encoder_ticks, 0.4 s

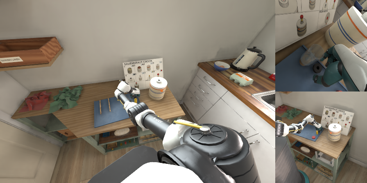R joints 45 0 30 -38 -79 100, 576 -337 845, 0 0 -100, -1 -100 0, 28, tips 15 17 125, 15 77 125, 6 43 75, -10 40 66, -22 39 60. Torso joints 431. Base. Head -32 46. Camera 62 -46 1535, 59 -36 -72, -53 -85 0
2563,2048,2389,1614,1153,3181,28,15,17,125,15,77,125,6,43,75,-10,40,66,-22,39,60,431,0,0,2048,1685,2572

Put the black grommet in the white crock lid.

2570,2048,2355,1611,1177,3197,28,15,16,124,15,77,125,6,43,75,-10,40,66,-21,39,60,431,0,0,2048,1686,2572
